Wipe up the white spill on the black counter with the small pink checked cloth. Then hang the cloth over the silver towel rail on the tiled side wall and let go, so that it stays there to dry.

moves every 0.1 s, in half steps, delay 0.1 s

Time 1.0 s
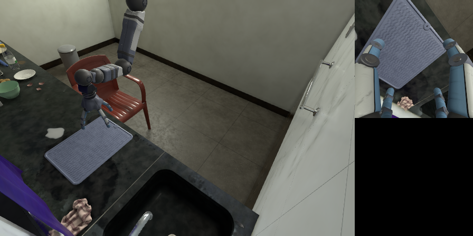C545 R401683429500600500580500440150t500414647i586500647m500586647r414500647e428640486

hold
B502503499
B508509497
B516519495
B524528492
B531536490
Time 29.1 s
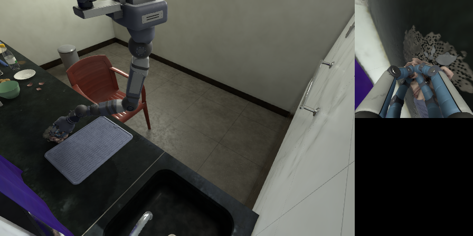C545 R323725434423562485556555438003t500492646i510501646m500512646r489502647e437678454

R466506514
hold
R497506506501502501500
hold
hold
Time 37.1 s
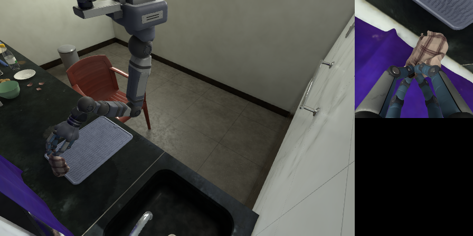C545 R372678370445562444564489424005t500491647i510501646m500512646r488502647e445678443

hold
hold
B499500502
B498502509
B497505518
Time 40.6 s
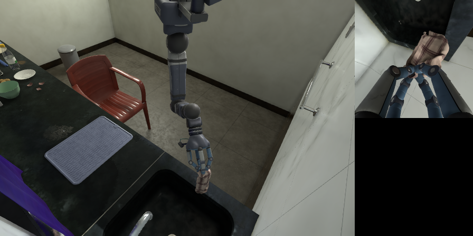C545 R532678353519562424598489516005t500492647i510501646m500512646r488502647e507678454

hold
hold
hold
hold
hold
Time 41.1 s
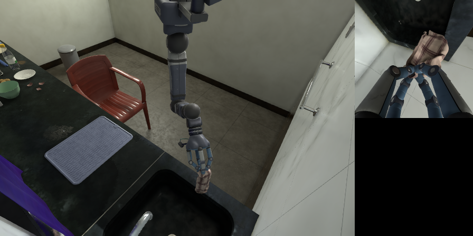C545 R532678353519562424598489516005t500492647i510501646m500512646r488502647e507678454

hold
hold
hold
hold
hold
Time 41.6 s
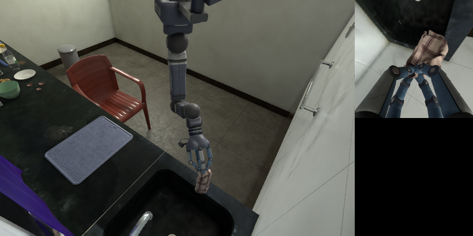C545 R532678353519562424598489516005t500492647i510501646m500512646r488502647e507678454

hold
hold
hold
hold
R521490507499496498500
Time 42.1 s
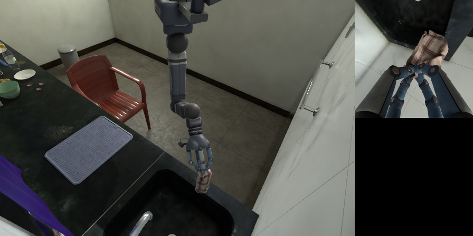C545 R533678353520562424598489516005t500492647i510501646m500512646r488502647e507678454

R546480514497492495500
R569470519496488491500
R583464523495486488500
R592460527495484488500
R594458529497484489500
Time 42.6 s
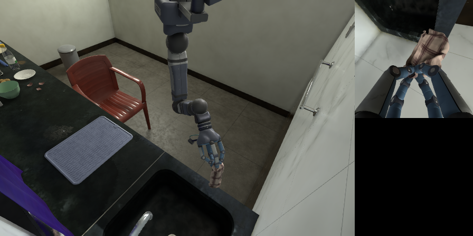C545 R551670359532557425595482527004t500492647i510501646m500512646r488502647e511678453

R595456532497484487500t500517490i478499486m500479487r526498484
R595458534497484487500t500520487i474499482m500475483r530498480
R593458540497484487500t500519489i476499484m500477485r528498482
R590456545497484487500t500520488i474499483m500475484r529498481
R586456550499484487500t500522485i471499479m500472480r533498476
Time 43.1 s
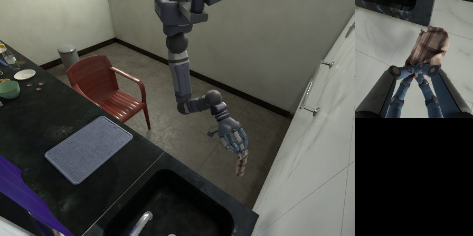C545 R576658368549550429587472541004t500492647i510501646m500512646r489502647e519676450

R583458554501484488500t500525482i467499475m500468476r536498472
R579456557503482488500t500527480i464499471m500465472r539498468
R576456560503482488500t500522485i471499479m500471480r533498476
R575456564503482488500t500516490i478499486m500479487r525498484
R570456565502484490500i479499486
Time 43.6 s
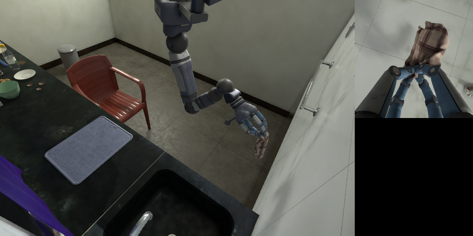C545 R597646384565545439576463553004t500492647i510501646m500512646r489502647e529672449

R570456567504484491500t500515490i480499487m500481488r524498485
R570456567505482489500t500516490i478499486m500479487r526498484
R569456569505482489500i480499487m500481488r524498485
R567456570506484491500t500515491i480500488m500481489r523498486
R566456568506484491500
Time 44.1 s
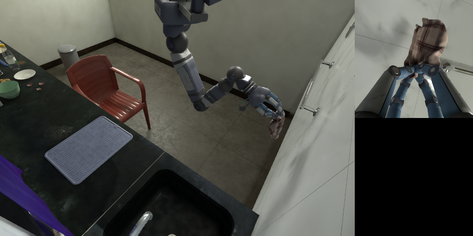C545 R618632405578541452563453562004t500492647i510501646m500512646r488502647e542667449

R562460567506484491500
R557462568506484493500
R555460567504484493500
R555460567506486493500
R553462569506486493500
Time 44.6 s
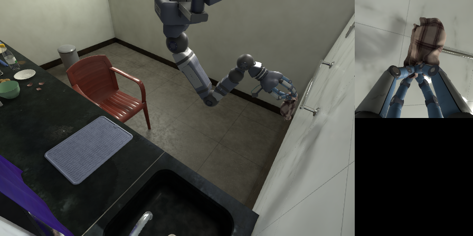C545 R632623421585538464552446567004t500492647i510501646m500512646r488502647e554660453

R552462571506484493500
R551462570508486494500
R553462569508486494500
R553464569506486493500
R551464570506486493500
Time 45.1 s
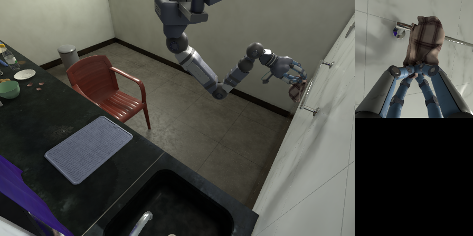C545 R647612441591535478540440569004t500492647i510501646m500512646r488502647e564652460

R551462570507488496500
R551462568507488496500
R550464564507488496500
R538472553507490496500t500518489i476499485m500477486r528498483
R528478538505494497500t500515491i480499488m500481489r524498486
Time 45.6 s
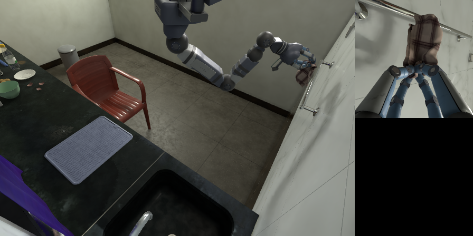C545 R660603458594532490530433568004t500492647i510500646m500512646r488502647e572643467

R514490520
hold
R500500502
hold
hold
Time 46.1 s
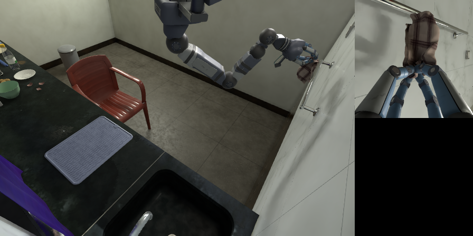C545 R662601461594532491529433568004t500491647i510500646m500512646r488502648e574642468

hold
hold
hold
hold
hold
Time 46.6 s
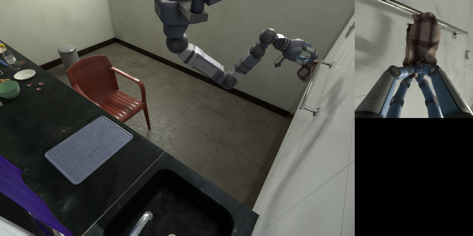C545 R662601461594532491529433568004t500491647i510500646m500512646r488502648e574642468

hold
hold
hold
hold
hold
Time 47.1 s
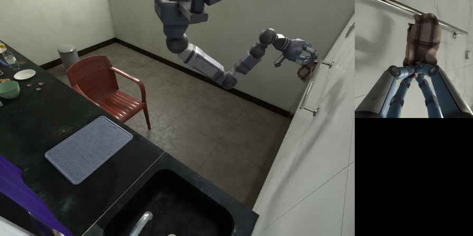C545 R662601461594532491529433568004t500491647i510500646m500512646r488502648e573642468

hold
hold
hold
hold
hold
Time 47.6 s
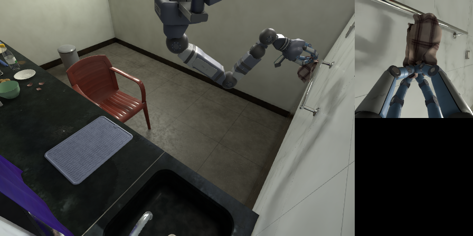C545 R662601461594532491529433568004t500491647i510500646m500512646r488502648e573642468

hold
hold
hold
hold
hold
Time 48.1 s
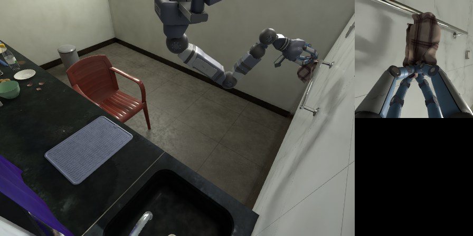C545 R662601461594532491529433568004t500491647i510500646m500512646r488502648e573642468

hold
R520502486500502500500
R540504471500504500500
R551506461500504500500
R554506458500504498500t500518489i476500485m500477486r528498482
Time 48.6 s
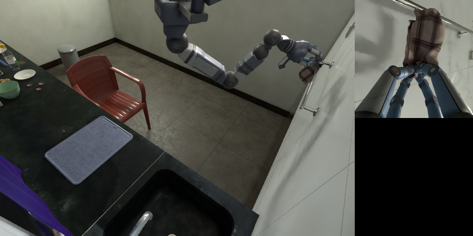C545 R669602456594532489531433568004t500491647i510500646m500512646r488502648e575639466

R556510458500506498500t500521486i473500481m500474482r531498478
R553518460500506500500t500524484i469500477m500470478r535498474
R538530470t500526481i466500473m500467474r538498470
R519544482t500528479i463499469m500464471r541498466
R506554491500502500500t500527480i464499471m500465472r540498468
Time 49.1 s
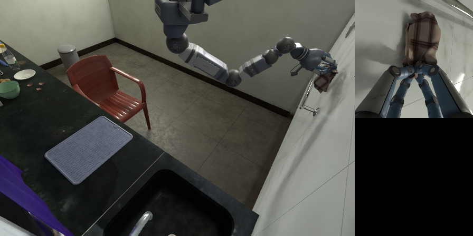C545 R680609447594532486533433566003t500492646i510501646m500511645r489502647e576637463

R502556499t500522485i471499479m500472480r533498476
R501556502t500516490i479499486m500480487r525498484
R498556500t500515491i481499488m500482489r523498486
R495556503
R492552506
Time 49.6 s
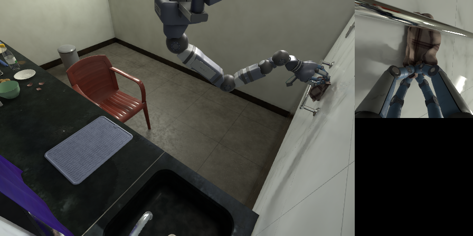C545 R680626447594532485533433566004t500492647i510500646m500512646r488502647e570646464

R487542511500498498500
R480534516
R473528518500498500500
R469522523500496500500
R470522521
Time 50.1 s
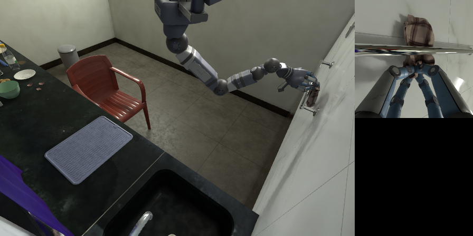C545 R674633451594531487532432567004t500492647i510500646m500512646r488502647e563655467

R472524520500498500500
R476528521500496502500
R477530517
R480532514500498500500
R487534511
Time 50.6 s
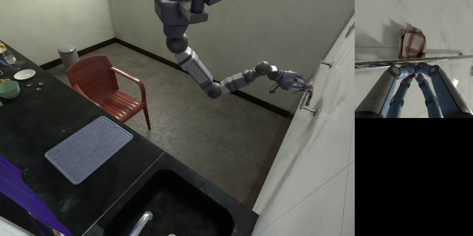C545 R668641457594532489530433568004t500492647i510500646m500512646r488502647e556662469

R493534504
R497534503
R500534502
R500530502
R498520500
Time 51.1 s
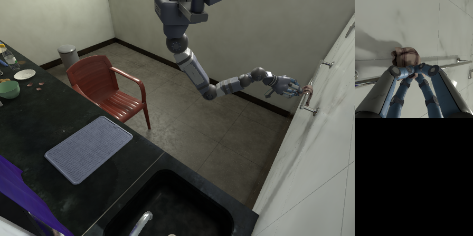C545 R667650457594532489530433568004t500492647i510500646m500512646r488502647e551665470

hold
hold
hold
hold
hold
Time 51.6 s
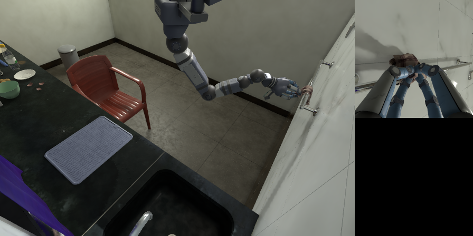C545 R666651457594532489530433568004t500492647i510500646m500512646r488502647e550666470

hold
hold
hold
hold
hold
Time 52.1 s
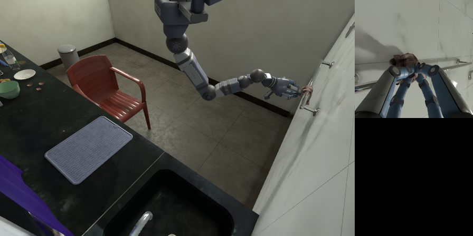C545 R666651457594532489530433568004t500492647i510500646m500512646r488502647e551666470

hold
Rt500514492i482500489m500483490r522498487
Rt500504496i492500494m500492495r511498493
Rt500491499i506499499m500505499r495498498
Rt500485500i513500501m500512501r488498499
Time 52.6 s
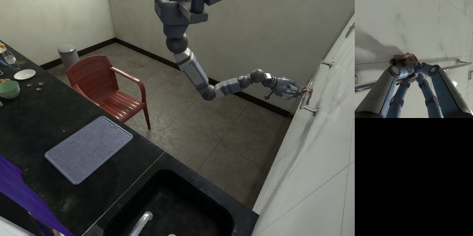C545 R666651457594532489530433568007t500489646i512500645m500512645r487501647e551666470

Rt500485501i514500502m500514502r487499500
Rt500492501m500509502r491500501
Rt500498500i504500500
Rr499500500
R496500501t500498500i502500500m500502500r498500500
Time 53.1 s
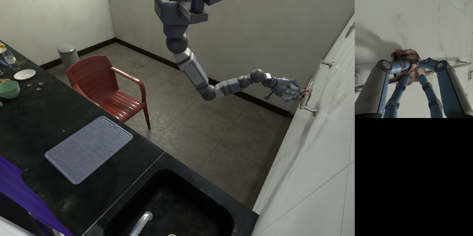C545 R666651457594532489530433568033t500476647i525500647m500524647r476500647e551666470

R483500502t500494500i506500500m500506500r494500500
R470500505t500491500i509500500m500509500r491500500
R466500504t500490500i510500500m500511500r489500500
R462500505t500490500i511500500m500511500r489500500
R453500507t500490500i510500500m500510500r489500500
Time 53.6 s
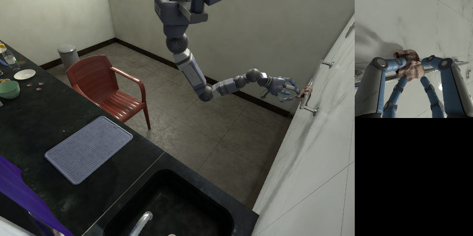C545 R659650458594532489530433568057t500463647i536500647m500536647r464500647e545669471

R437500511500498500500r493500500
R424500516t500497500i504500500
R414502516500498500500
R411500519
R418500515
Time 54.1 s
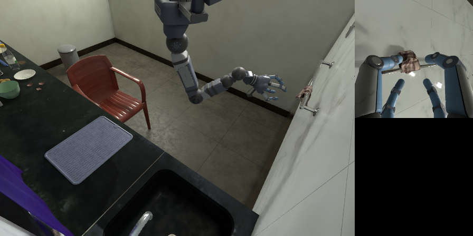C545 R638651462594532491529433568069t500457647i543500647m500542647r457500647e530676473

R435500513500498500500
R455500507
R479500501
hold
hold
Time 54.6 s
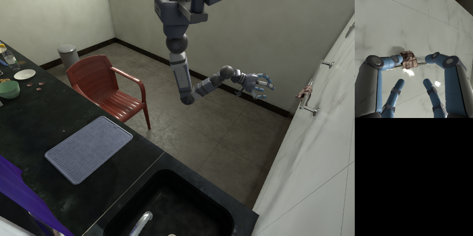C545 R628651464595532492528433568069t500457647i543500647m500542647r457500647e522679474

hold
hold
hold
hold
hold
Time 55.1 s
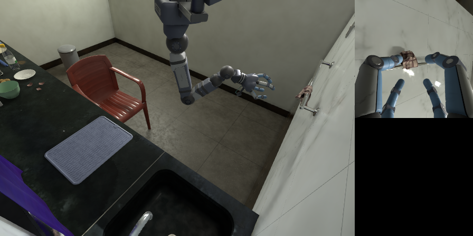C545 R628651464594532492529433568069t500457647i543500647m500542647r457500647e522679474

hold
hold
hold
hold
hold
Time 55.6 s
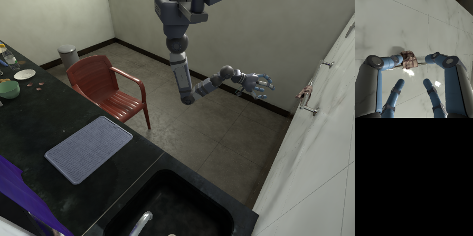C545 R628651464595532492529433568069t500457647i543500647m500542647r457500647e522679474

hold
hold
hold
hold
hold
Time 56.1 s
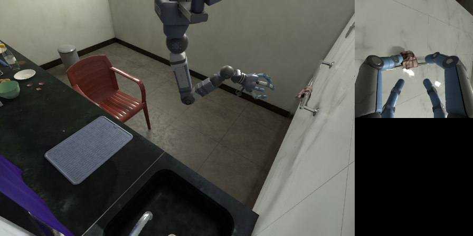C545 R628651464595532492529433568069t500457647i543500647m500542647r457500647e522679474

done
